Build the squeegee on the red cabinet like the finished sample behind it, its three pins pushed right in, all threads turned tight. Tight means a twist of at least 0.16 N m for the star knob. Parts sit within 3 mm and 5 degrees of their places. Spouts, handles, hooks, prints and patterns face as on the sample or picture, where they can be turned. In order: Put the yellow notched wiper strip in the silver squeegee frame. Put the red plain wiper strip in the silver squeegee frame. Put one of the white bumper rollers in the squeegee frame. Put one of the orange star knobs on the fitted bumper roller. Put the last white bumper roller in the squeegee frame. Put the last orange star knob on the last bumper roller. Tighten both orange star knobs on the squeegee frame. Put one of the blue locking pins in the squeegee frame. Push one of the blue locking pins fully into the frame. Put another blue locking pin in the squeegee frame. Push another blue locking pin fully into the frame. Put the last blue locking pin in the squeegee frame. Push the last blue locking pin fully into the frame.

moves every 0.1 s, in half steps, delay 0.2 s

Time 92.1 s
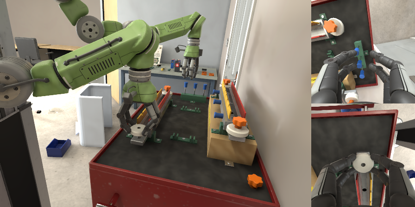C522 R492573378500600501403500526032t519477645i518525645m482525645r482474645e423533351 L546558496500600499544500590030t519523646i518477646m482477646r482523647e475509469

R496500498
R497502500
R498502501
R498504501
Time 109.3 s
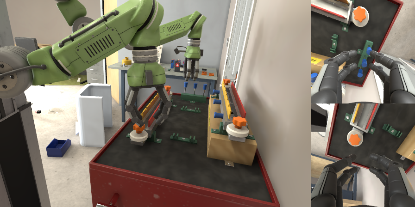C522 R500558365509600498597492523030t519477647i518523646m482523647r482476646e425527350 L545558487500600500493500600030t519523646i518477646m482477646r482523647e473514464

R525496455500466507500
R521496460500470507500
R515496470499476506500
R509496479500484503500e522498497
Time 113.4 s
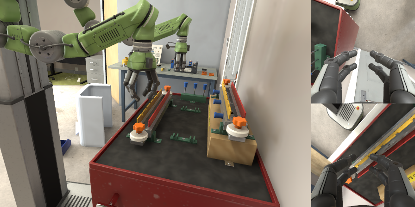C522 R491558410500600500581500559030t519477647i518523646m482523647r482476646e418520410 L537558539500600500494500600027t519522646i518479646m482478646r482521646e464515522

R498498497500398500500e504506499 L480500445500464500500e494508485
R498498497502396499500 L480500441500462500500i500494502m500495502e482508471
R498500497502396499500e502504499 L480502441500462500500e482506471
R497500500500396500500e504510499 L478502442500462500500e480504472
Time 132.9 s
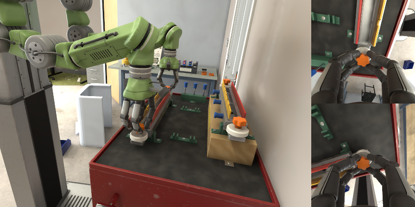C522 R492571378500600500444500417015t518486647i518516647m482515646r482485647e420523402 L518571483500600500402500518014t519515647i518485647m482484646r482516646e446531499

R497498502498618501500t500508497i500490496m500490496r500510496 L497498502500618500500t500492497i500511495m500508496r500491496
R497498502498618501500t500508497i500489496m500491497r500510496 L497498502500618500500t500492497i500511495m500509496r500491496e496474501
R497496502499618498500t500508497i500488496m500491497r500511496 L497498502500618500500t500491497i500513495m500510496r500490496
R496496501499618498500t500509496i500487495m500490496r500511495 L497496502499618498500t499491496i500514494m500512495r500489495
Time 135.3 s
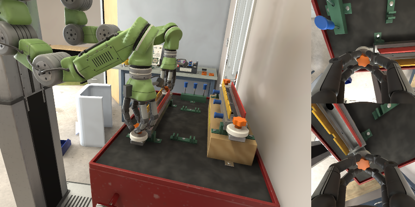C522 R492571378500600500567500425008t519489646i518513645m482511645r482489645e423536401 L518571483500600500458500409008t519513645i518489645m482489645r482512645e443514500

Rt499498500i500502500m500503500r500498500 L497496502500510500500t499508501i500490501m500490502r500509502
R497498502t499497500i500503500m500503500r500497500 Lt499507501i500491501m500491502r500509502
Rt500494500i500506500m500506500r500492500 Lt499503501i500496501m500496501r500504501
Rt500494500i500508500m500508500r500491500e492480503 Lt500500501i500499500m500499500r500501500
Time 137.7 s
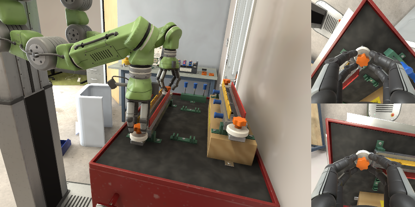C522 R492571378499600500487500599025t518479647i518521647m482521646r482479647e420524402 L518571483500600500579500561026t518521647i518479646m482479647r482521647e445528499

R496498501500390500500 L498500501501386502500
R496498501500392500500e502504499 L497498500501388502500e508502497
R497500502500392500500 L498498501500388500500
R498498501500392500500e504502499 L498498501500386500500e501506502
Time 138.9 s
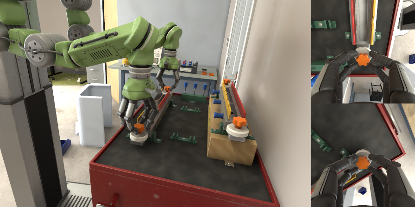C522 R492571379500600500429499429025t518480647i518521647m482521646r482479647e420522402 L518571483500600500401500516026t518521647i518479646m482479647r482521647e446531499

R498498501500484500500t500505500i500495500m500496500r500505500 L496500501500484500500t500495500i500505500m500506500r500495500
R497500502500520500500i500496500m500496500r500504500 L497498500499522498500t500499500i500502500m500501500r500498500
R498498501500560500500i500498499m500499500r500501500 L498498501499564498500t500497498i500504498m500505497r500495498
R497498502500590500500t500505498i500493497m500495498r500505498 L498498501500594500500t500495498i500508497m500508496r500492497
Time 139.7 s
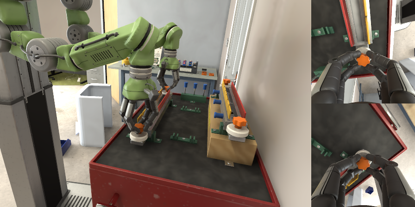C522 R492571378499600500410500456010t519488646i518514646m482512645r482487645e420525402 L519571483500600500413500549011t519514646i518487645m482488645r482512645e446529499

R497496502497608500500t500510496r500511496 L497498502500612500500t499491497i500512496m500512495r500489496e497476500
R497496502500608500500m500491496r500512495 L497498502500612500500t499491496i500513495m500513494r500488495
R497496502500610500500t499511496e506502498 L497496502500614500500e500488500
R496496501500610500500t499510496m500491497 L497496502499614498500
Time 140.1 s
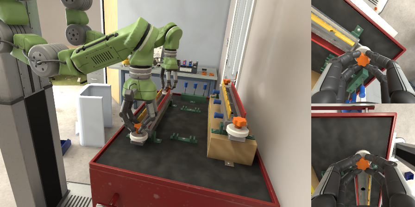C522 R492571378500600500405500531007t519489646i518512645m482510644r482489645e421530401 L519571483500600500475500597009t519513646i518487645m482490645r482510645e445526499

R496496501500608500500m500492497r500510496 L497496502499614498500
R497496502499608498500t499508497i500489496m500493498r500509497 L495496503499614498500
R497496502498610501500t499506497i500491497m500495498r500507498 L495496503500614497500
R494496502500610500500t499505498i500493498m500496499r500506499 L495496503500614497500
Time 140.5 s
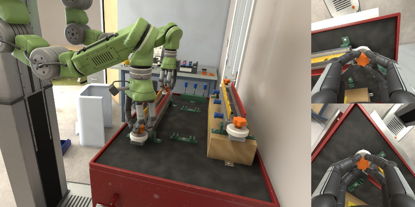C522 R492571378500600500463500593006t519489646i518511645m482510644r482490645e422533401 L519571483500600499561501579008t519512645i518488645m482490645r482510645e444522500

R494496502500608500500t500505498i500494498m500498499r500504498 L495496503502614499500
R495496503500608500500t500504499i500496499m500499500r500503499 L496496505500614500500
R495498503498610501500t500502499i500497499m501500500r500501500 L496496505500614500500
R495496503498608501500i500498499m500501500r501500500 L496496505499614498500
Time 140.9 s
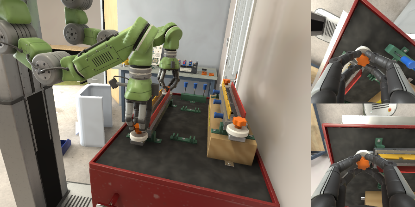C522 R492571378500600500529500596007t519489646i518512646m482511645r482489645e423535401 L518571483500600500598500520007t519512645i518488645m482490645r482510645e443520500

R495496503500608500500t499501499i500498499m500502500r500499500 L498496504499614498500
R495498503500608500500i500499499r500498500 L498496504499614498500
R497498502500610500500i500497499m500499500r500499500 L498496504499614498500
R497498502500610500500t500503499i500494498m500496499r500502499 L498496504499614498500e503492500
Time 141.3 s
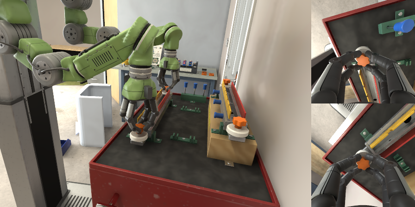C522 R492571378500600500588500548008t519489646i518513646m482513645r482489646e423536401 L518571483500600500583500444007t519512645i518489645m482490645r482510645e443516500

R497498502499608498500t500505498i500490496m500492497r500506497 L498496504500614500500
R497498502497608500500t500506498r500507497 L498496504502612499500e504504499
R497496502500610500500r500506498 L498496504499614498500
R497496502500606500500t500504499i500493498m500495499r500504499 L498496504499610498500e503500500
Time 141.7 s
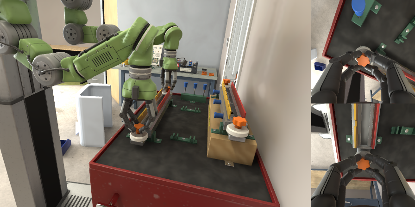C522 R492571378500600500593500464007t519490646i518512646m482512645r482489645e423536401 L518571483500600500507500400007t519512645i518489645m482491645r482511645e443514500

R497496502500586500500t500501499i500497499m500498499r500502499 L497496502500588500500t499496498i500507497m500507497r500493497
R497496502500558500500t500499500i500501500m500501500r500499500 L497496502500560500500t499503500i500498500m500497500r500502500
R497498502500530500500t500498500i500501500r500499500 L498496501500532500500t499508502i500491502m500489502r500509502
R497496502499512498500t500498500i500502500m500502500r500498500 L497496502t500509502i500490502m500488502r500510502
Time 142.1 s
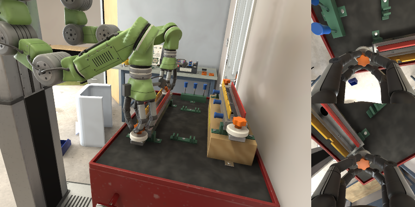C522 R492571378499600500559501419007t519489646i518513646m482512645r482489645e424536401 L518571483500600500450500413008t519512645i518489645m482491645r482511645e443514500

Rt500497500i500502500m500503500r500497500 Lt500508502i500490502m500488502r500510502
R497498502t500494500i500505500m500506500r500494500 Lt500503500i500496500m500494500r500505500
Rt499493501i500507500m500508501r500491501e493464500 Lm500499500r500501500
Ri500508500m500508501r500493501e493464500
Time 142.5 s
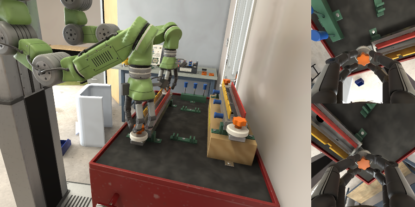C522 R492571379500600500552500414013t519486646i518515646m482515645r482486645e423536401 L518571483500600500442500418027t519522647i518479647m482479647r482521647e443513500

Ri500505500m500504501r500496501e494464502 Lt500499500
R497498500t500498500i500501500m500500501
R499498498
hold
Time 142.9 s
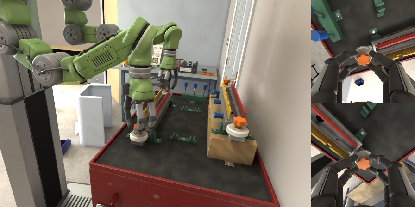C522 R492571379500600500552500414026t518480647i518523646m482522646r482479646e423536401 L518571483500600500442500418026t518521647i518479646m482479647r482521647e443513500

hold
hold
R497498502500484500500 L498498501500484500500
R496498501500464500500 L498498501500464500500
R497498500500438500500 L498498501500430500500
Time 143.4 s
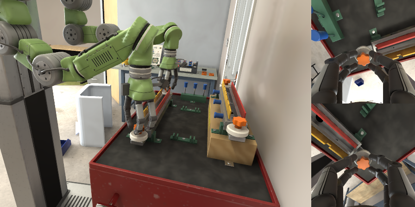C522 R492571378500600500552500414027t518479647i518522646m482521647r482479647e424536401 L518571483500600500443500418026t518521647i518479646m482479647r482521647e443513500

R498500501501418502500 L497498500500400500500
R498498501500408500500 L497500500500386500500
R498498501500406500500 L498500501500384500500
R497498500500406500500 L497498502500382500500
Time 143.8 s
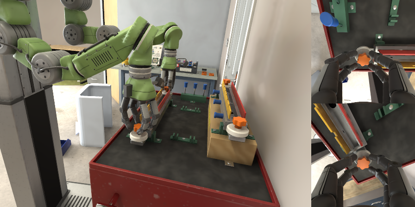C522 R492571378499600500581500441027t518479647i518522646m482521647r482479647e423534401 L518571483500600500484500401026t518521647i518479646m482479647r482521647e443516500

R498498501500406500500 L497498502500382500500
R497498502500406500500 L498498501500382500500
R497500502500406500500 L498500501500382500500
R497500500500406500500 L498498501500382500500
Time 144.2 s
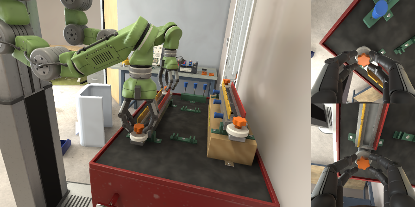C522 R492571378500600500600500504027t518479647i518522646m482521647r482479647e422531401 L518571483500600499562500422026t518521647i518479646m482479647r482521647e443520500

R497500500500406500500 L497498500500382500500
R498498501500406500500 L497498500500382500500
R498498501500406500500 L497500500501382502500
R498498501500406500500 L498498501501382502500
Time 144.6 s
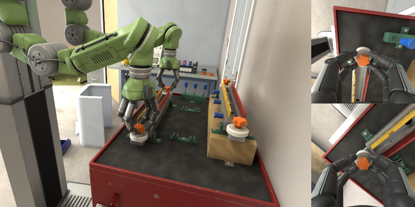C522 R492571378500600500576501565026t518479647i518521646m482521647r482479647e421529401 L518571483500600500600499494026t518521647i518479646m482479647r482521647e444524500

R498498501500406500500 L498498501500382500500
R497498502500406500500 L498500501500382500500
R497498502501406502500e498478501 L498500501500384500500
R497498500500406500500 L498498501500382500500
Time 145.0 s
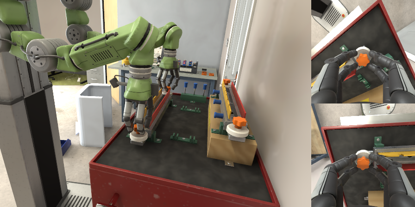C522 R492571378500600500510500599026t518479647i518521646m482521647r482479647e420525402 L518571483500600500563500577026t518521647i518479646m482479647r482521647e446530499

R498498501500406500500e502494499 L498498501500382500500e506504498
R498500501500406500500e503506500 L497500502500382500500e501496502
R498498501500406500500 L497498500500382500500
R497498500500406500500e502502499 L498498501500382500500e504502499
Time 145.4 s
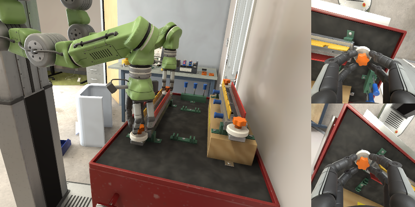C522 R492571378499600500454500589026t518479647i518521646m482521647r482479647e420522402 L518571483500600500495500600026t518521647i518479646m482479647r482521647e446532499

R496498501500406500500e502506499 L498498501500382500500e503496500
R498498501500406500500e502508499 L497500502500382500500e500494500
R498500501500408500500t500503500i500498500m500497500r500503500 L498498501500386500500t500497500i500502500m500503500r500497500
R498500501500426500500t500508500i500493500m500495500r500508500e502498499 L498500501500412500500t500495500i500508500m500508500r500491500e503504500
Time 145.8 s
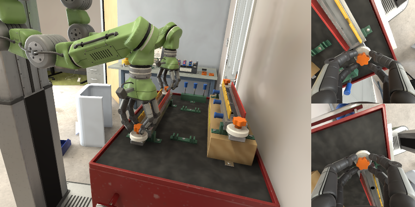C522 R492571378500600500409500541026t518479647i518521646m482521647r482479647e420523402 L518571483500600500423500564026t518521647i518479646m482479647r482521647e446531499

R498500501500448500500t500510500i500489500m500495500r500510500 L498500501499442498500t500495500i500510500m500510500r500495500
R498500501500472500500t500505500i500494500m500495500r500505500 L496502501499472498500i500505500m500505500r500494500
Ri500496500m500495500r500505500 Lt500501500i500505500m500505500r500495500
R496500501t500501500i500499500m500497500r500501500 Lt500496498i500504498m500504498r500494498
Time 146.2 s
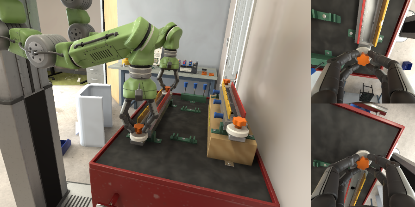C522 R492571378500600499401499489014t518486647i518516646m482517647r482485647e420523402 L519571483500600500400500505017t518517647i518484647m482485647r482515647e446532499

Rt500505498i500494498m500494498r500507497 Lt500493497i500509496m500508496r500492496
R496500501500504500500t500509496i500489495m500490495r500512494 L497498502500502500500t500491497i500510495m500509495r500491495
R497500502500516500500t500511495i500486494m500487494r500515493 L498498501500516500500t500492497i500511495m500510495r500490495
R496500501500536500500r500514494 L498498501500536500500t500492497i500512495m500510496r500490496
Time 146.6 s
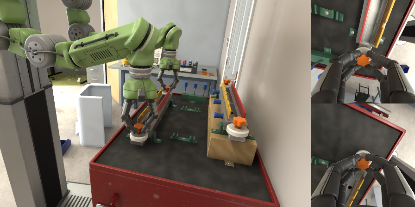C522 R492571378500600499401500484009t518487647i518513646m482513647r482487647e420523402 L518571483500600500400500501012t518515646i518487646m482489646r482511646e446532499

R496498501500564500500i500487495m500489495r500514494 L497498502500564500500i500512495r500490496
R496498501500588500500t499510496i500487494m500488495r500515494 L497498502500588500500m500508497
R498498501500600500500t499511495i500486493m500487494r500517492 L497498502500602500500r500491496
R497498500499604498500t499512495i500485493m500486494r500518492 L497498502500606500500t499493497i500513495m500510496r500489495
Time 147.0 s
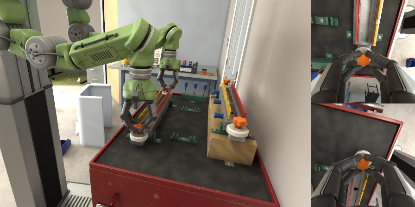C522 R492572378499600500400499509004t519490646i518509645m482510645r482490645e420524402 L519571483500600500403500525008t519512645i518488645m482492644r482509645e446531499

R496498501499604498500i500484493m500485493 L497498502500604500500t499491496i500515493m500512494r500487494
R496498501500604500500 L496498501499604498500t499490495i500517492m500514493r500486493
R496498501500604500500 L496498501499604498500r500486493
R496498501500604500500 L497496502500606500500
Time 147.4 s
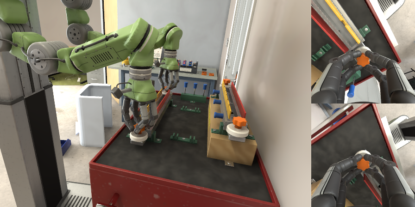C522 R492572378500600500431500573003t519491645i518509645m482510645r482490645e421528402 L519571483500600500445500583008t519512645i518488645m482492644r482509645e445528499

R496498501500604500500 L495496503502604499500
R496498501500604500500 L495496503500604497500
R496498501500604500500 L495496503499606498500
R496498501498604501500i500485493m500486494r500516493 L495496503500606500500
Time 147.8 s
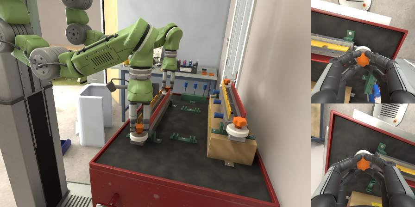C522 R492572378500600500507500600002t519491645i518510645m482510645r482491645e422533401 L519572483500600500524500597007t519511645i518488645m482492644r482508644e444525500

R496498501498604501500 L495496503500604500500
R497498502500602500500 L495496503502604499500
R497498502499602498500t499509495i500486493m500487494r500514493 L496496505502604499500
R496498501499602498500 L496496505500602500500
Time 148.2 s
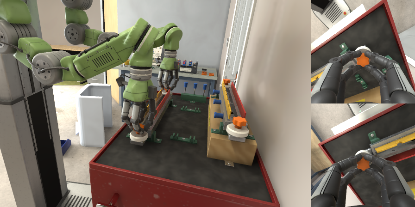C522 R492572378499600500566501575003t519491645i518510645m482510645r482491645e423535401 L519572483500600499578501562006t519511644i518488645m482492644r482508644e444522500

R496498501500594500500 L496496505499594498500
R497496502500582500500t499510496i500484493m500486494r500515493 L496496505499584498500
R497496502498568501500t499511495m500485493r500516492 L496496505500572500500
R497496502500554500500i500483492m500484493 L499496506502562499500
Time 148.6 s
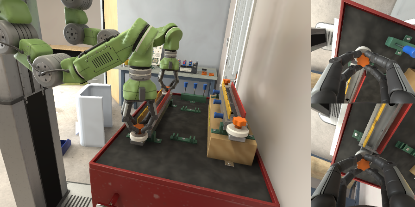C522 R492572378500600500599500515003t519491645i518510645m482510645r482491645e423537401 L518572482500600499600500496006t519511644i518489645m482493644r482509645e443519500

R496498501500536500500 L499496506500542497500
R496496501499522498500 L499496506499526498500
R497496502499516498500i500484493r500514493 L499496506500516500500
R498496501500514500500 L499496506500514500500
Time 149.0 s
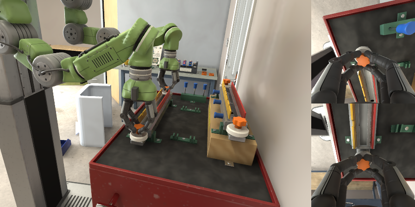C522 R492572378499600500597501476003t519491646i518509645m482511645r482492645e424537401 L518572482500600500589500455005t520510644i518488645m482494644r482510645e443518500

R498496501500514500500 L499496506502514499500
R496496501498514501500 L499496506500514497500
R496496501498514501500t500511495i500486493m500485493r500513494 L499496506499512498500
R496498501500514500500 L501494504500508500500
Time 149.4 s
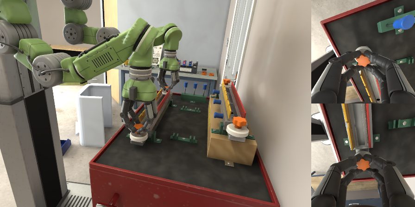C522 R492572378500600500594500466003t519490646i518509645m482511645r482492645e424537401 L518572482500600500584500446005t520509644i518488645m482496643r482511645e443517500

R496498501500514500500 L501494504502506499500
R496496501500514500500 L499494506502506499500
R497498502500498500500 L497498502500500500500
hold
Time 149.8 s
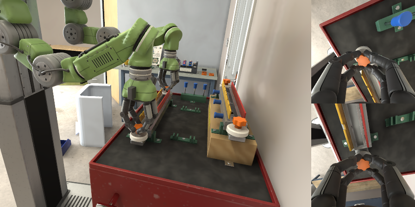C522 R492572378499600500591501458002t519491646i518509645m482511645r482492645e424537401 L518572482499600500581500442004t521508643i518488645m482496643r482511645e443517500

Ri500487494m500486494
hold
hold
R497496502500508500500t499509496m501487495r501513494
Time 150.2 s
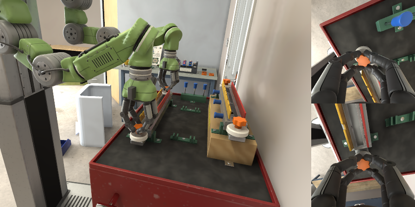C522 R492572378499600500591501459002t519491645i518509645m482510645r482492645e424536401 L518572482499600500582500442004t521508643i518488645m482497643r482511645e443517500

R497496502500516500500
R497496502500520500500i501487494m501487494r501512494
R497496502500522500500i501488494m501487494r501511495e500490500 Le503502500
R497496502500522500500t499509496i501488495m501488495
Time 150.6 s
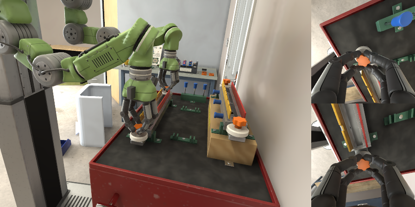C522 R492572378499600500588501453002t519491646i518509645m482511646r482492645e424536400 L518572482499600500582500442004t521508643i518488645m482497643r482511645e443517500

R497496502499522498500i501489495m501488495r501509496
R498496501499516498500i501489495m501487494r501508496
R497498502500496500500 L497498502500500500500
hold
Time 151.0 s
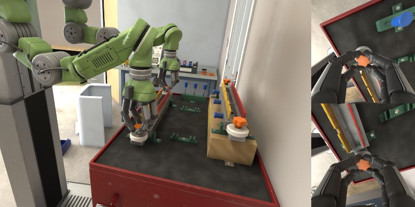C522 R492572378500600500582500443002t519490646i518508645m482512646r482493645e423536401 L518572482499600500582500442004t521508643i518488645m482497643r482511645e443517500

hold
hold
hold
Rt500505498i500494498m500493498r500505498 Lt498495498i500515494m500507496r500485494
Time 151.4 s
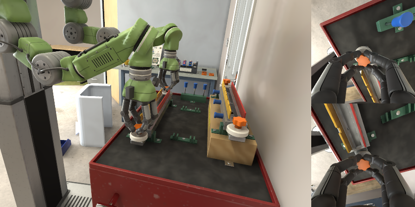C522 R492572378500600501585501447002t519490646i518509645m482512645r482493645e423536401 L518572482499600500582501443004t521508643i518488645m482496643r482511645e443517500

Rt500501500i500499500m500499500r500501500 Lt498501500i500508497m500499499r500493497
Rt500499500i500501500m500501500r500499500 Lt498507502i500498500m500489502r500503500
Rt500498500i500502500m500501500r500498500 Lt498510503i500494502m500485504r500507502
Rt500498500i500503500m500502500r500497500 Lt498511503i500493502m500484504r500508502
Rt500497500i500503500m500502500r500496500 Lt497512503m500484504r500507501
Rt500494500i500507501m500506500r500489501 Lt498508502i500498500m500490502r500503500
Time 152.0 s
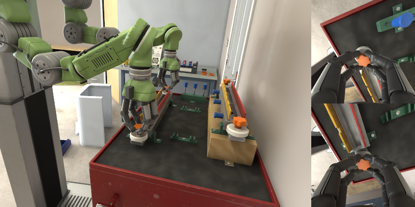C522 R492572378500600500584501446005t519488646i518510645m482514646r482493645e423536401 L518572483499600500582500443012t520512645i518485646m482490644r482515646e443517500

Ri500510502m500507500r500486502 Lt499502501m500498500
Ri500512502r500484502 Lt500498500m500502500r500499500
Ri500514503m500501500r500484503 Lt500496499m500504499
Ri500510502m500498500r500493501
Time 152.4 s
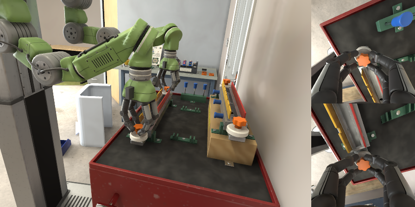C522 R492572379500600501584501446017t519482646i518515645m482521646r482483646e423536401 L518572483499600500582501443024t518521647i518481647m482479647r482519646e443517500

Ri500501501m500497501r500501501
Ri500497500r500505500
Ri500495500 Lt501499500
hold
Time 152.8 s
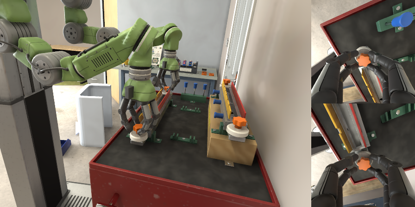C522 R492572379499600500584501445024t519482646i518522647m482519647r482479647e423536401 L518572483499600500582501442022t518519647i518481647m482481646r482519646e443517500

R498494501 L498496501
R498488501 L498490501
R496480498500498500500 L498480501502500499500
R493470493e499466498 L501470502505500497500
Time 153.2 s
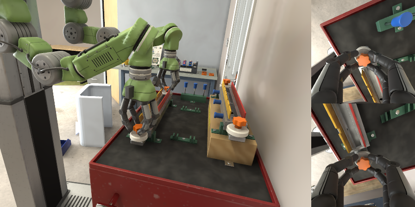C522 R492571379499600500584501445021t519482646i518519647m482518647r482481647e423535401 L518571483499600500582501442021t519519647i518481647m482481646r482519646e443517500

R484464482500494500500t500494501i500505500m500505500r500495500e492456496 L506464501511500492500t499504500i500496500m500496500r500504500
R472462464500488500500t500492501i500507500m500507500r500493500e485454493 L513462501518500487500
R460470447500482500500r500494500e477458489 L517466500523500484500
R451478432500480500500e473462487 L522468499526500481500t500501500
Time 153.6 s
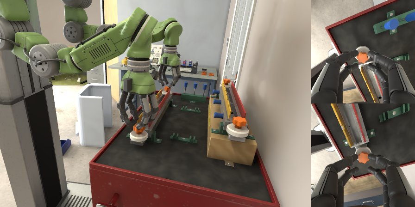C522 R490565376499600500585501448025t519479647i518521647m482520647r482479647e422529400 L519565483503600505582500443025t519520647i518480647m482480646r482520646e443514499

R446486425500478500500 L524472503529500479500
R444486422500476500500 L526482501531500478500
R444486422498474501500 L528492502531500478500
R444486422498474501500 L528506502529500479500
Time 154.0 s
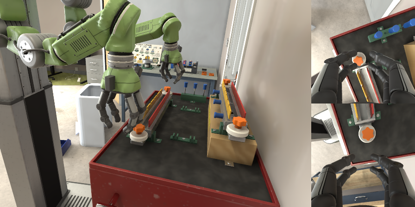C522 R481561362500600501592501461035t519474647i518526647m482525647r482475647e417522398 L525560484516596524582501443029t518522647i518478647m482478646r482522646e443513495

R444488425498474501500 L530514503528500477500
R444486425498476501500e491496474 L531518505528500477500
R444486425497476500500e496498471 L530518503529500479500e503518488
R445486424500476500500 L527518503526500481500e506516481
